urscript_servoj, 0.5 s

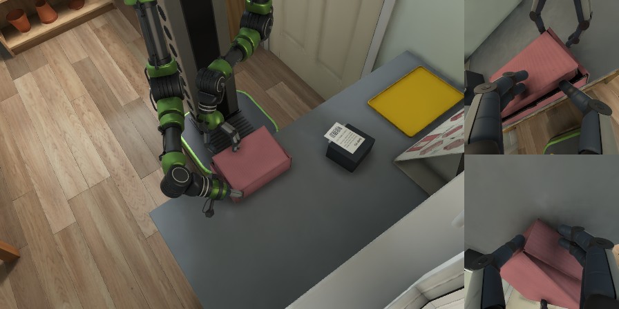R joints 25 15 79 57 -86 117, 558 -291 768, -3 39 -92, -72 -65 -26, 53, tips 0 -36 145, 12 34 147, -12 34 147. L joints -61 9 94 -2 -69 97, 439 -217 825, 76 0 -65, -42 -75 -51, 51, tips 0 37 146, 12 -29 147, -12 -34 147. Torso joints 584. Base. Camera 1023 -474 1845, -47 22 -86, 55 83 -9
servoj([0.4380, 0.2594, 1.3730, 0.9926, -1.5056, 2.0477]) # right
rq_move(148) # right
set_thumb([0.000, -0.036, 0.145]) # right
set_index([0.012, 0.034, 0.147]) # right
set_middle([-0.012, 0.034, 0.147]) # right
servoj([-1.0577, 0.1656, 1.6436, -0.0406, -1.1993, 1.6858]) # left
rq_move(152) # left
set_thumb([0.000, 0.037, 0.146]) # left
set_index([0.012, -0.029, 0.147]) # left
set_middle([-0.012, -0.034, 0.147]) # left
set_torso([0.584])
set_base([0.000, 0.000, 0.0000])

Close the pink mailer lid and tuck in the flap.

servoj([0.4387, 0.2591, 1.3736, 0.9932, -1.5072, 2.0466]) # right
rq_move(152) # right
set_thumb([0.000, -0.033, 0.145]) # right
set_index([0.012, 0.035, 0.147]) # right
servoj([-0.9528, 0.0353, 1.7432, 0.2780, -0.9967, 1.5733]) # left
rq_move(150) # left
set_index([0.012, -0.035, 0.147]) # left
set_middle([-0.012, -0.035, 0.147]) # left
set_base([0.000, 0.000, 0.0002])
